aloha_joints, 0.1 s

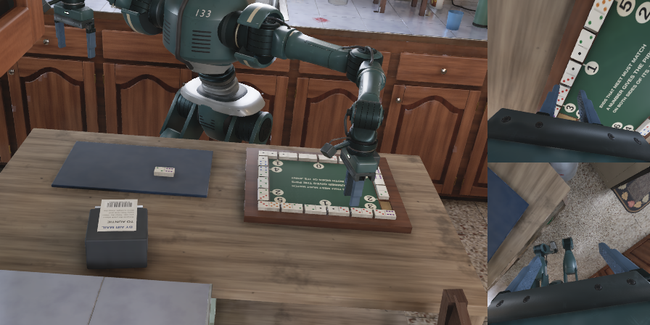R joints 120 53 -96 118 -65 97 -114, 364 -203 1063, 0 0 -100, 0 -100 0, 110. L joints 92 93 -93 72 -90 89 -68, 328 667 912, 1 1 -100, -73 -68 -1, 35. Torso joints 349. Base. Camera 1454 1059 1647, -74 -46 -50, -56 83 7
[1.610, 1.624, -1.622, 1.259, -1.574, 1.547, -1.185, 0.32, 2.102, 0.929, -1.683, 2.065, -1.142, 1.697, -1.996, 1.00, 0.349, 0.000, 0.000, 0.000]

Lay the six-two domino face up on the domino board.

[1.597, 1.625, -1.590, 1.443, -1.579, 1.577, -0.680, 0.35, 2.101, 0.929, -1.683, 2.064, -1.142, 1.697, -1.997, 1.00, 0.349, 0.000, 0.000, 0.000]
